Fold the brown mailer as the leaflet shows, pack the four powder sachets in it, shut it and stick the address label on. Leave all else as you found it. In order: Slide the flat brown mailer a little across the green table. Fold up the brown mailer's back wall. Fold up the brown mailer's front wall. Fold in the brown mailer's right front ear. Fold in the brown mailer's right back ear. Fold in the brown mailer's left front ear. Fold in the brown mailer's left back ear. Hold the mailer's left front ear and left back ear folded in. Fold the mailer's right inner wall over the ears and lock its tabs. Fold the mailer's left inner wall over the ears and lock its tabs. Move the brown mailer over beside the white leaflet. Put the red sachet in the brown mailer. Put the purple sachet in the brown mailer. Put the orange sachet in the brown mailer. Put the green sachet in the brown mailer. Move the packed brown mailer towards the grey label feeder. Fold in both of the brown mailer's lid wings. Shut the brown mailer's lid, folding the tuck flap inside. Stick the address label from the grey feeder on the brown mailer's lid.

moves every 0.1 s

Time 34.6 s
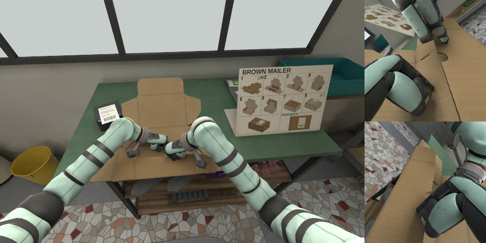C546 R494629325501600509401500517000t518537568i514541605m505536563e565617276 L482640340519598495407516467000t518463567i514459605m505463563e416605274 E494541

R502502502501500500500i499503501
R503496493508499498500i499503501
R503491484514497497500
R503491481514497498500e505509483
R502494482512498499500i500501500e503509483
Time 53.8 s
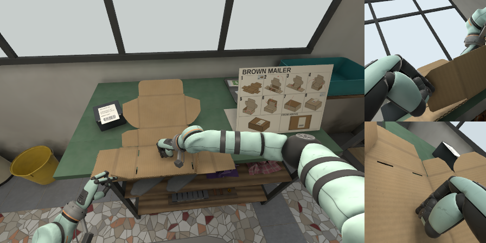C546 R481640334480598496418486556000t518537568i515538604m505536563e578585303 L443631307557550565492582444000t518463567i515462604m505463563e425622195 E494541

L508488517490508501500i500499500
L510489517490508502500
L512491516490508502500i499499501
L515494514489508502500i499498501
Ri499507502 L517496513489510502500
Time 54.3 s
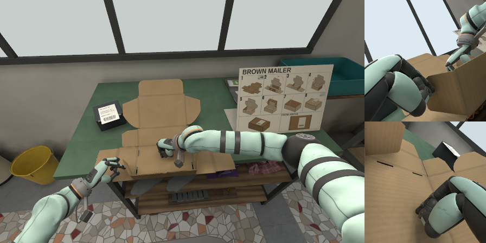C546 R481640334480598496418486556000t518537568i515538604m505536563e578585303 L449628315563562546481571432000t518463567i515463603m505463563e400616209 E494541

Ri499508502 L518498511489513502500i499498501
L519500509488514502500i499497501
Ri499506502 L519502506488514503500i499496501
L519503503489514504500i499496501
Ri499506502 L519504501489514504500
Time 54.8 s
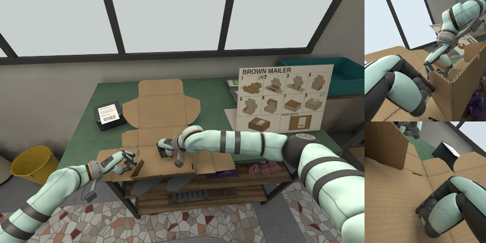C546 R481640334480598496418486556000t518537568i515538604m505536563e578585303 L459629318568572515459553426000t518463567i515461604m505463563e389608230 E494541

Ri499507502 L515504499491512503500i499495501
L511503498493510503500
Ri499508502 L509502497493509503500i499495501
L508502497493509502500i499495501
L508503496494509502500
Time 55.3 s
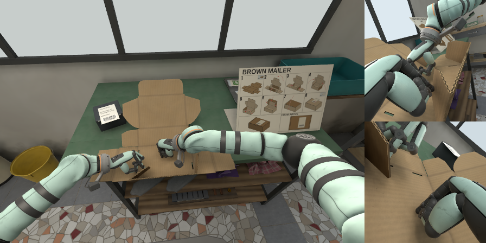C546 R481640334480598496418486556000t518537568i515539604m505536563e578585303 L466632316564576488441539429000t518463567i514460605m505463563e388604242 E494541

L508503495494509503500i499495501
L507502495494509503500
Ri498509502 L506502495494509503500
L504502497496506502500
L501499500499501501500
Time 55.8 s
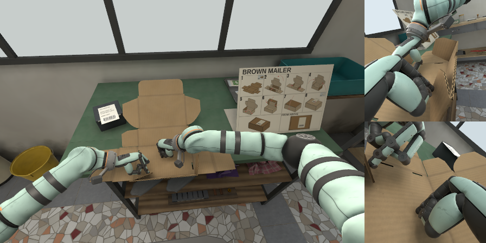C546 R481640334480598496418486556000t518537568i515539604m505536563e578585303 L469634313558577473430529435000t518463567i514459605m505463563e388602250 E494541

L496496502504494499500
Ri498510502 L492495505508489497500
L491494506509487496500
Ri498510502 L490494505509487496500
Ri498511502 L489494504508488496500
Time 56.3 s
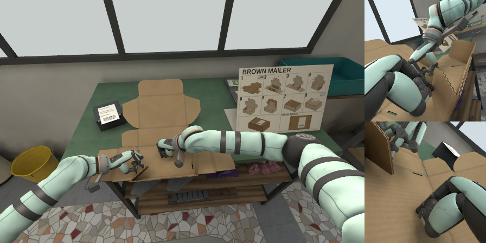C546 R481640334480598496418486556000t518537568i515539604m505536563e578585303 L464631317565576496447543427000t518463567i514458605m505463563e387605241 E494541

L488494502508489497500i499497501
L488494501508490497500
Ri498511502 L488495500508490497500i499498500
Ri498512502 L487496499508490498500i500502500
L487496497508490498500i500501500
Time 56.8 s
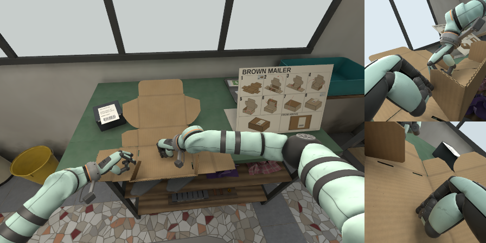C546 R481640334480598496418486556000t518537568i515539604m505536563e578585303 L457628318567571521463556426000t518463567i514457605m505463563e388608228 E494541

L488496496508491497500i500502500
Ri498513502 L488497495508491497500
Ri498513502 L486499493509490498500i500503499
Ri498514502 L485500490509491498500
L485500488509491498500
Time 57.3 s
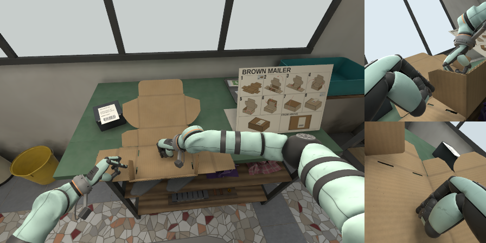C546 R481640334480598496418486556000t518537568i515540604m505536563e578585303 L450628315565564541477568430000t518463567i515461604m505463563e396614212 E494541

Ri498515502 L485500490508491498500
L486501501499493495500
L487500512489496492500
Ri498515502 L486499518485497490500
Ri498515502 L486500519484497490500
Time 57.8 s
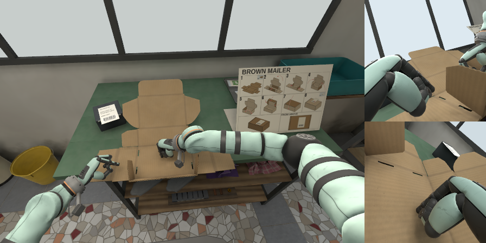C546 R481640334480598496418486556000t518537568i514540605m505536563e578585304 L441628318568560543495562421000t518463567i515461604m505463563e396614211 E494541

Ri498515502 L487500518484497490500e466475525
L487499517484497490500e469474525
Ri498515502 L487499517484497491500
Ri498515502 L487499517485497491500
Ri498515502 L486499517485497490500
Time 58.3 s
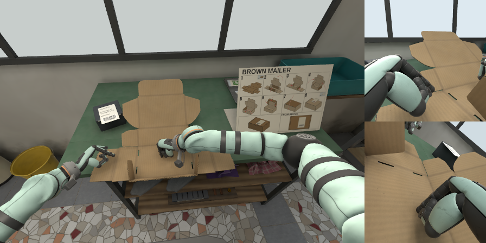C546 R481640334480598496418486556000t518537568i514541605m505536563e578585303 L435628328577557529509535407000t518463567i515461604m505463563e381601224 E494541

Ri498515502 L487499517484497490500
Ri498515502 L487499518484497491500
Ri498515502 L487500517485497491500
Ri498515502 L488501517485497491500
Ri498515502 L490502519484497491500
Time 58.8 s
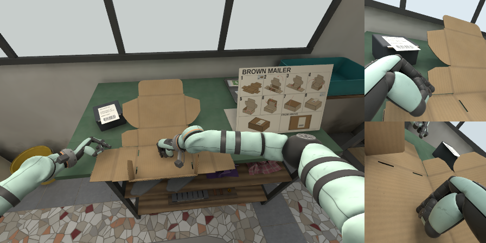C546 R481640334480598496418486556000t518537568i514541605m505536563e578585303 L428628337586548517518503402000t518463567i515461604m505463563e376592237 E494541

Ri498515502 L494505521484495493500
Ri498515502 L499509523484494494500
Ri498515502 L501511524484493495500
Ri498515502 L502511525484493495500
Ri498515502 L502511525484493495500
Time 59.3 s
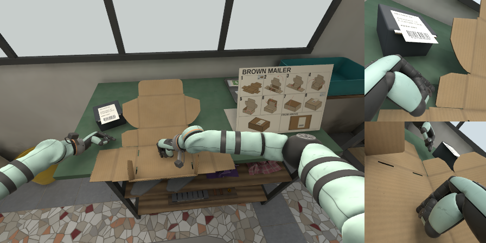C546 R481640334480598496418486556000t518537568i514541605m505536563e578585303 L428633349590542514527473407000t518463567i515461604m505463563e379587253 E494541

Ri498515502 L505511522485494496500
Ri498515502 L516507515491496498500e510490525
Ri498515502 L524502508497498500500
Ri498515502 L517500503
Ri498515502 L506499500
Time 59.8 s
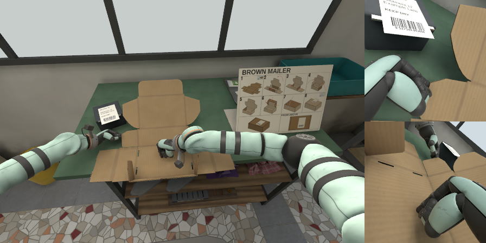C546 R481640334480598496418486556000t518537568i514541605m505536563e578585303 L436637356591540513531459414000t518463567i515461604m505463563e383583264 E494541

Ri498514502 L501499500500500500500
Li500499500
hold
Le502510496
Le505519491
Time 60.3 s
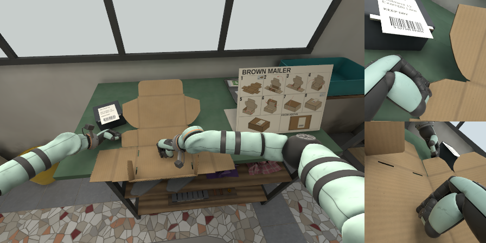C546 R481640334480598496418486556000t518537568i514541605m505536563e578585303 L436637356591540513531459414000t518463568i515462604m505463563e383585264 E494541

Le508524490
Le511526490
Le514527490
Li500499501e517527491
L501498498e513520492
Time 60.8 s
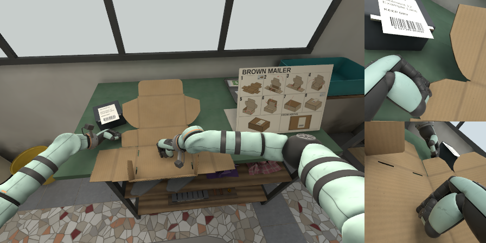C546 R481640334480598496418486556000t518537568i514541605m505536563e578585303 L436637356591540513531459414000t518463568i515461604m505463563e390598258 E494541

L504497496501500501500
L505493492502500502500i500499500
L503489487503500502500i499499500
L504487485503500503500i499499500
L507486485503500503500i499498501
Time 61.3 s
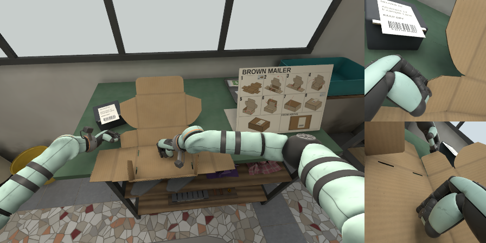C546 R481640334480598496418486556000t518537568i514541605m505536563e578585303 L438632350588544516533465413000t518463567i514458605m505463563e387599252 E494541

L509486486503500502500i499498501
L512487489503500502500
L515489490503500503500i500503499
L517491491503500503500i501505499
L520494492502499504500
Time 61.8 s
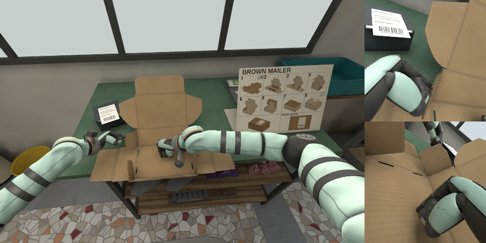C546 R481640334480598496418486556000t518537568i514541605m505536563e578585303 L445627344586548519535471411000t518463567i514456606m505463563e385600248 E494541

L522496493500497507500i501505498
L522498495498495509500i501505498
L522500497497494509500
L521503500497494509500i500502499
L520505502497495509500
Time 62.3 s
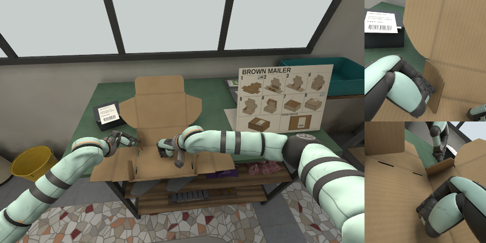C546 R481640334480598496418486556000t518537568i514541605m505536563e578585303 L456627343575561525548475416000t518463568i515463603m505463563e393607251 E494541

L519508504498493510500
L518509506499489511500i500501500
L515507507500488510500
L510506506501489508500i500499500
Ri498514502 L507506506501490507500i499498501
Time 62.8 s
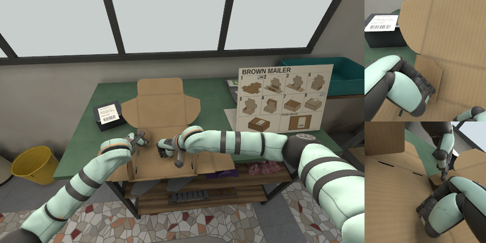C546 R481640334480598496418486556000t518537568i514541605m505536563e577585303 L464632346558573536566484426000t518463568i515464603m505463563e408614256 E494541

Ri498514502 L506506506500491507500i499496501
Ri498514502 L504504504500494505500i499495502
Ri498514502 Li499495502
Ri498514502 L497498498500502498500
Ri498514502 L493495495499508494500
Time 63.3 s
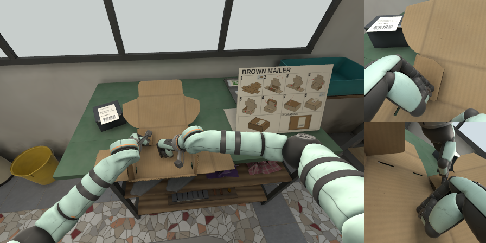C546 R480640334480598496418486556000t518537568i514542605m505536563e577585303 L465633347553575539571487430000t518463567i514459605m505463563e413615258 E494541

Ri498514502 L490493494499511492500
Ri498514502 L489492493499512491500
Ri498514502 L486491493500513490500i499500500
Ri498514502 L480489493502512488500i500501500e463481487
Ri498514502 L474490495502511487500e463479485
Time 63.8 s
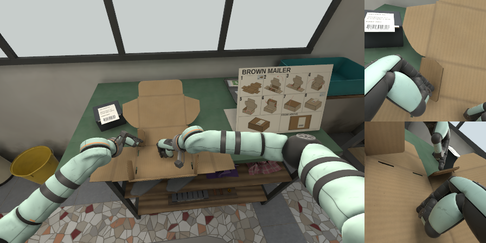C546 R481640334480598496418486556000t518537568i514542605m505536563e578585303 L457628343573563526550477416000t518463567i514459605m505463563e397609252 E494541

Ri498514502 L471492499503510486500e468479486
Ri498514502 L468498504502508487500
Ri498514502 L465503509500506488500
Ri498514502 L471499507501505488500
Ri498514502 L483491498504504488500
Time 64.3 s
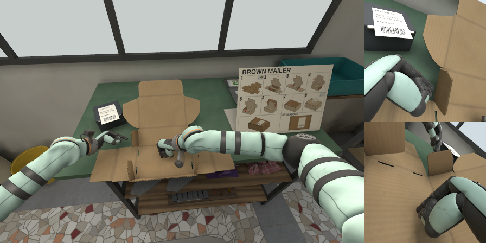C546 R481640334480598496418486556000t518537568i514541605m505536563e578585303 L443627345587545517533470411000t518463567i514459605m505463563e383597248 E494541

Ri498514502 L492486492505504487500
L495484490505505487500
Ri498514502 L495484490505505487500
Ri498514502 L495485491505505487500
Ri498514502 L496485491505505487500
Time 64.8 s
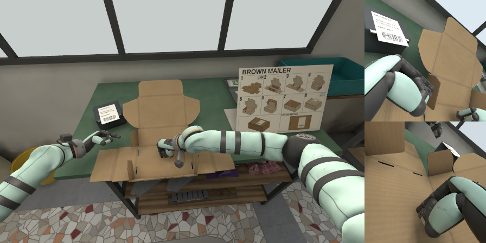C546 R481640334480598496418486556000t518537568i514541605m505536563e578585303 L439617339597519512517473405000t518463567i514459605m505463563e382599241 E494541

Ri498514502 L496485490505505486500
Ri498514502 L497488493504504490500
Ri498514502 L499494497502502495500
Ri498514502
Ri498514502
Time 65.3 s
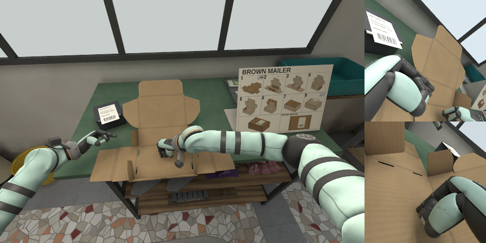C546 R481640334480598496418486556000t518537568i514541605m505536563e578585303 L438613337599507508510476404000t518463567i514459605m505463563e386604238 E494541

Ri498514502
Ri498514502
Ri498514502
Ri498514502 L500500501
Ri498514502
Ri498514502
hold
Ri498514502
Ri498514502
Ri498514502 Lt499501510i499487503m500499505
Ri498514502 Lt497513529i499463502m499489521
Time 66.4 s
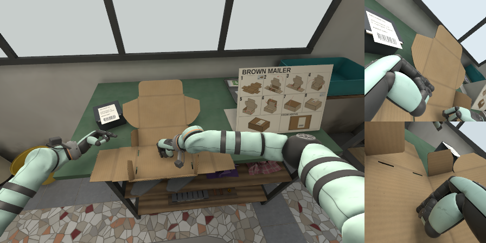C546 R481640334480598496418486556000t518537568i514541605m505536563e578585303 L438613337599507508510475404000t518463569i514457606m505463564e386605238 E494541

Ri498514502 Lt496537535i501442492m498458534
Ri498514502 Lt496560517i504445483m499438525
Ri498514502 Lt497557495i505462482m500441508
Ri498514502 Lt497534487i503482487
Ri498514502 Lt500516489i501496495m500482494
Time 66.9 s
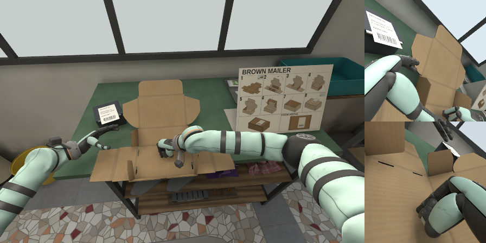C546 R481640334480598496418486556000t518537568i514541605m505536563e578585303 L438613337599507508510475404080t513523596i517392593m504397595e386605238 E494541

Li501497497m500492496
L502500501
L518500507500498499500
Ri498514502 L536501514499497498500i500500499
L544501517499496498500
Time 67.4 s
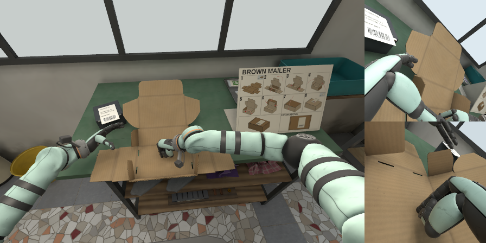C546 R481640334480598496418486556000t518537568i514541605m505536563e578585303 L447614340599505510511475404080t513531589i518390590m504390591e389606242 E494541

Ri498514502 L543501517499495498500
L528503507
Ri498514502 L510505496
L501506491
Ri498514502 L500506490
